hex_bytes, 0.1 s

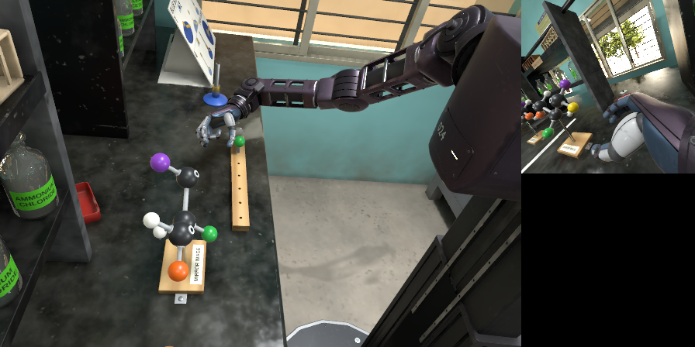R -26 582 750, 7 37 -92, -99 -9 -11, 44, tips 12 11 104, 20 67 105, 5 68 105, -8 34 56, -18 32 50. Base. Camera 727, 9 66 74, 99 -13 0

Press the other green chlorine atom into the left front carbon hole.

7D07AA7938336FB75673B800800800800800800800800800800800800800800800800800800
